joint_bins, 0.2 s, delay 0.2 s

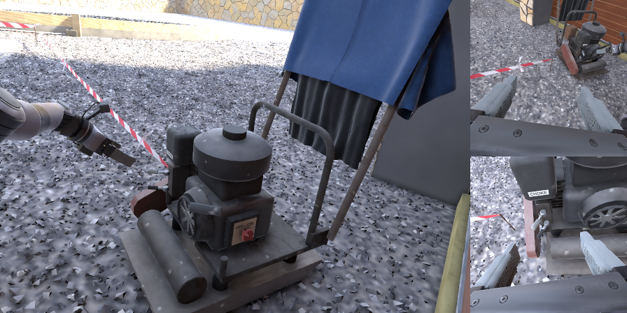R joints 23 46 -60 98 -8 -58 -95, 500 -303 378, 75 -20 -64, -27 -96 -1, 94. L joints -9 51 35 94 111 -81 116, 414 448 629, 59 -70 -39, -77 -63 -3, 94. Torso joints 19. Camera -36 -1042 797, 76 50 -41, 59 -80 11

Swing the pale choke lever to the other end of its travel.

140 107 132 88 146 138 127 255 128 128 128 128 128 128 128 255 128
